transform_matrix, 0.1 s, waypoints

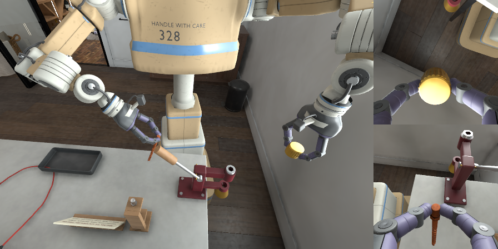R 350 -123 200, 11 69 -72, 99 -11 4, 6, tips 0 -12 145, 0 11 146. L 466 279 244, 0 0 -100, -94 -35 0, 31, tips 0 23 145, 0 -24 146. Base. Camera 724 -80 619, -71 11 -70, 11 99 4
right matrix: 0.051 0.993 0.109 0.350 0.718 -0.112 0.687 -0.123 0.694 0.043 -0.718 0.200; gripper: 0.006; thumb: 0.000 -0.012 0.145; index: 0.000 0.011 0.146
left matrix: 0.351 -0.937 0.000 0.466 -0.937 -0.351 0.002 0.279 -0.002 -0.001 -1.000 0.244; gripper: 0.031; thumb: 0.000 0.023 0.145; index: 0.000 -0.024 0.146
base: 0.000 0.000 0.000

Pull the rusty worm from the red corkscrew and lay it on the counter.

right matrix: 0.036 0.998 0.058 0.352 0.819 -0.063 0.570 -0.155 0.572 0.027 -0.820 0.177; gripper: 0.000; thumb: 0.000 0.000 0.140; index: 0.000 -0.006 0.137
left matrix: 0.356 -0.935 -0.001 0.466 -0.935 -0.356 0.002 0.279 -0.002 0.000 -1.000 0.245; gripper: 0.016; thumb: 0.000 -0.008 0.130; index: 0.000 0.022 0.120
